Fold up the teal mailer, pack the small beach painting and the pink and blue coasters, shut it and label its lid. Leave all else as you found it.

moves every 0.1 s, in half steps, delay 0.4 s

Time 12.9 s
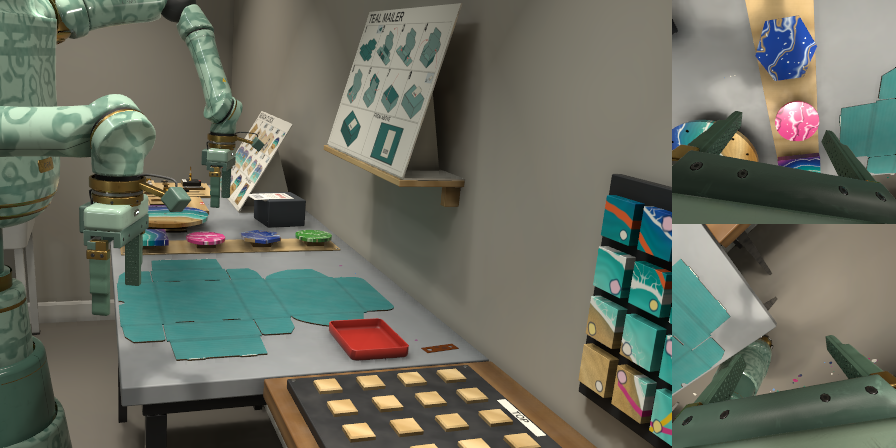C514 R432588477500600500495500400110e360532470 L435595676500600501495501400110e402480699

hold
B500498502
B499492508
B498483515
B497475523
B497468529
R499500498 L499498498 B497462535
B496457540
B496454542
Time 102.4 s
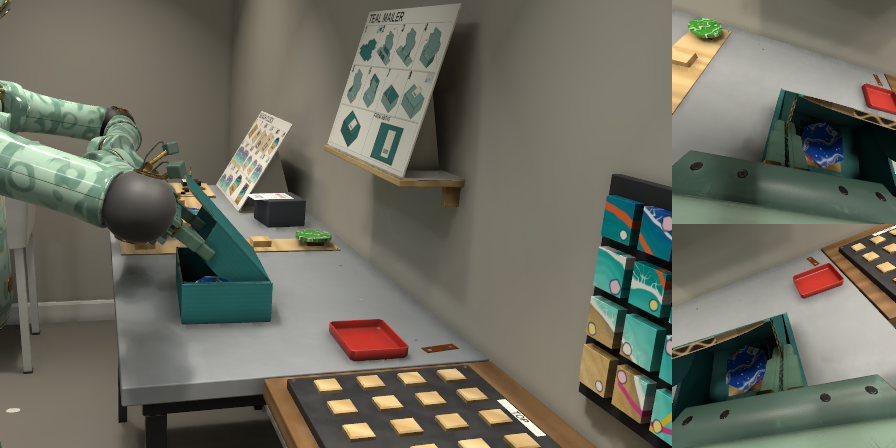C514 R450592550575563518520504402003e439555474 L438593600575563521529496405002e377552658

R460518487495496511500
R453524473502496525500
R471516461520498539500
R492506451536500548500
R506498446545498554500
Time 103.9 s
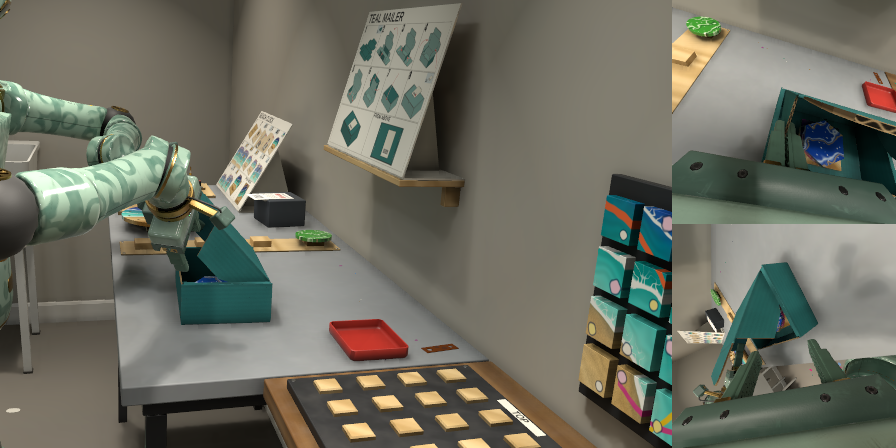C514 R444582533497563577481576437064e413549425 L438593600575563520529496404002e377552658

R501472544544500549500e510586537
R499478554538500542500e506608548
R493484562531500535500e503600555
R487490573517500520500e508576558
R484496567506500507460e510552552
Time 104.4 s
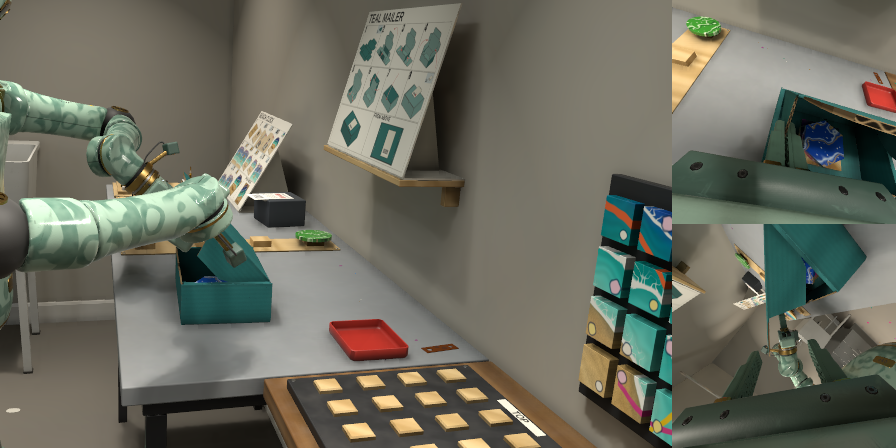C514 R444571537477522595445578469064e413555426 L438593600575563520529496404002e377552658

R490498539500502500460e507526529
R497498512501502498460
R498500499500500500477
hold
R500500500500500500500
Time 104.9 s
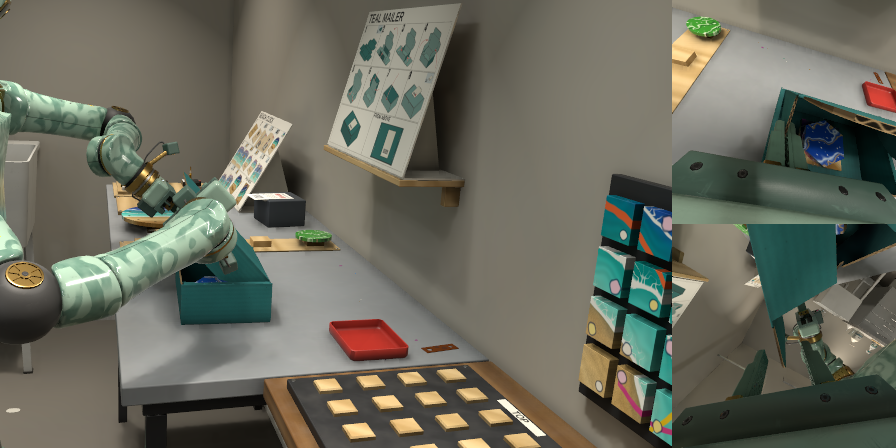C514 R442568555475500597430569482024e415578442 L438593600575563520529496404002e377552658

hold
hold
hold
L500504500499502502516
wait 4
L480508496499500506500
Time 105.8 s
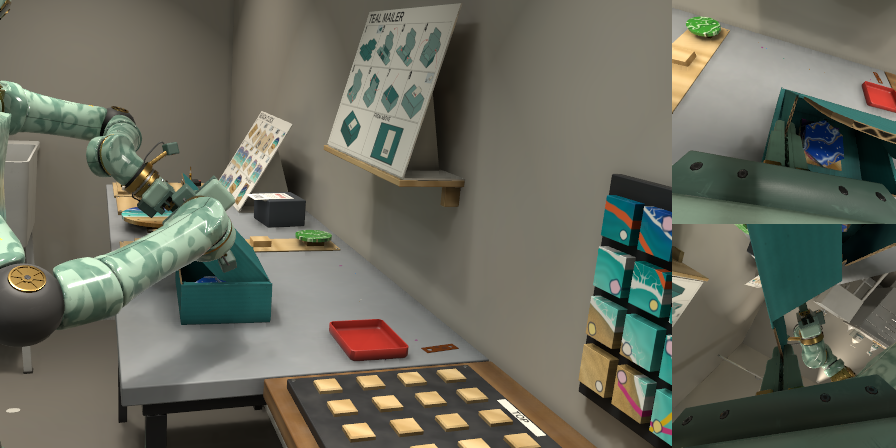C514 R442568555475500597430569482002e415578442 L438594599575564519528496404018e377553659

L453520489498502514500
L446520503491504522500
L459512530481506524500
L475500548473506523500
R498502499 L491490553470506524500
